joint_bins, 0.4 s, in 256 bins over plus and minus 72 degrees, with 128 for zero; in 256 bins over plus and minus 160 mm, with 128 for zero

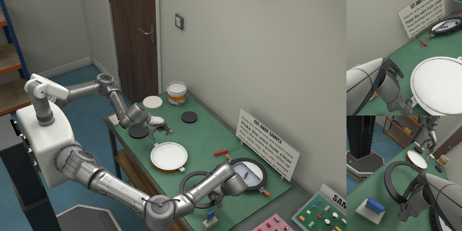R joints 46 79 -44 78 118 -85 -84, 572 -537 75, 0 -10 -100, -1 100 -10, 6, tips 17 34 122, 19 64 123, 7 47 69, -11 45 61. L joints 70 31 -77 119 35 -88 98, 583 -57 98, 2 -10 -99, -100 8 -3, 41, tips 12 -11 130, 16 -90 131, 7 -47 80, -11 -43 71. Torso joints 662. Base. Camera -86 -1174 1402, 42 62 -66, 83 -56 0

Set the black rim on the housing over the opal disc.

128 130 127 134 129 131 133 0 128 128 128 128 128 128 128 129 127 128 128 128 128 130 128 129 130 132 123 93 129 125 125 128 130 125 128 128 128 128 128 128 125 128 128 128
